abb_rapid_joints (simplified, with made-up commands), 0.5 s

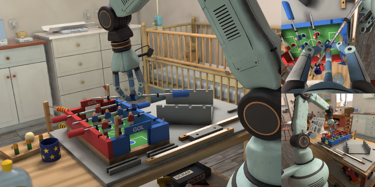R joints 71 13 104 2 61 -132, 111 -424 180, -15 -1 -99, 50 86 -9, 14, tips 0 -11 148, 14 10 148, -14 10 148. Torso joints 163. Base. Camera 519 505 489, -41 -87 -29, -89 44 -7
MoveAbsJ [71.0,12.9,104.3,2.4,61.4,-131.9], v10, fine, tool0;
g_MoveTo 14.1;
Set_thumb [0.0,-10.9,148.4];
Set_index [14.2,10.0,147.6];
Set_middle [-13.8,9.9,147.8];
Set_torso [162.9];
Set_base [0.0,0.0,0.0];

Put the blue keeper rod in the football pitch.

MoveAbsJ [65.5,15.0,109.9,2.7,53.3,-161.9], v150, fine, tool0;
g_MoveTo 0.0;
Set_thumb [0.0,11.4,135.5];
Set_index [3.4,-3.2,140.5];
Set_middle [-3.5,-5.6,139.9];
Set_base [0.0,0.1,0.0];
